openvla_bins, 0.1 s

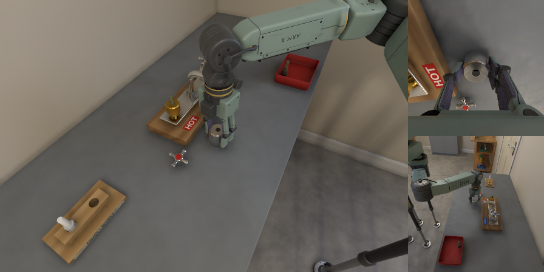R 38 -8 593, 3 64 77, 75 49 -44, 51. Base. Camera 1243, -3 -64 -77

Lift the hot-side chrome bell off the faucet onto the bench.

128 128 128 128 128 128 142 128 128 128
